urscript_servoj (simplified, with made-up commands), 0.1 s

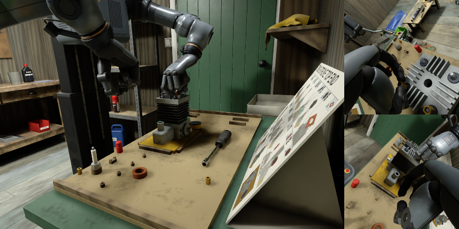R joints 11 62 -12 109 98 -83 -67, 463 -290 216, 0 0 -100, -5 100 0, 0, tips 17 34 107, 25 58 109, 6 44 75, -13 40 67. L joints 61 35 -72 94 96 -57 -50, 484 -59 176, 1 1 -100, 34 94 1, 0, tips 17 -35 107, 25 -56 109, 6 -45 63, -14 -43 57. Torso joints 799. Base. Camera 848 -650 301, -53 81 -26, 84 54 -5
right: servoj([0.1883, 1.0751, -0.2107, 1.8983, 1.7031, -1.4541, -1.1665])
right: rq_move(255)
right: set_thumb([0.017, 0.034, 0.107])
right: set_index([0.025, 0.058, 0.109])
right: set_middle([0.006, 0.044, 0.075])
right: set_ring([-0.013, 0.040, 0.067])
left: servoj([1.0708, 0.6143, -1.2556, 1.6465, 1.6784, -0.9924, -0.8718])
left: rq_move(255)
left: set_thumb([0.017, -0.035, 0.107])
left: set_index([0.025, -0.056, 0.109])
left: set_middle([0.006, -0.045, 0.063])
left: set_ring([-0.014, -0.043, 0.057])
set_torso([0.799])
set_base([0.000, 0.000, 0.0000])

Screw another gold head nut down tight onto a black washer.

right: servoj([0.1872, 1.0754, -0.2094, 1.8979, 1.7046, -1.4544, -1.1677])
right: set_index([0.025, 0.058, 0.108])
left: servoj([1.1396, 0.4374, -1.2179, 1.3755, 1.8562, -1.3270, -1.3973])
left: rq_move(254)
left: set_thumb([0.018, -0.041, 0.104])
left: set_index([0.025, -0.049, 0.104])
left: set_ring([-0.013, -0.043, 0.057])
set_base([0.000, 0.000, 0.0001])
